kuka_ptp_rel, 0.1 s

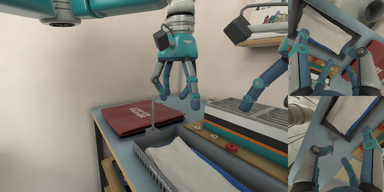R joints 87 24 -62 102 90 -100 126, 373 -3 200, 1 1 -100, 84 -54 0, 29, tips 0 -17 123, 73 0 123, 0 26 123, -72 0 123. L joints 86 58 -70 111 -82 90 -146, 424 188 196, 0 -1 -100, -80 60 0, 29, tips 0 26 123, 76 0 122, 0 -16 123, -41 0 123. Torso joints 431. Base. Head 39 15. Camera 150 59 272, 75 61 -26, 63 -78 0

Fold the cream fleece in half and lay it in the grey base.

R: PTP_REL {A1 -1.02, A2 2.80, A3 0.43, A4 1.31, A5 0.04, A6 -0.19, A7 -2.80}
L: PTP_REL {A1 0.58, A2 -1.86, A3 -0.08, A4 -1.00, A5 -0.09, A6 0.20, A7 0.94}
L: GRIP(29.2)
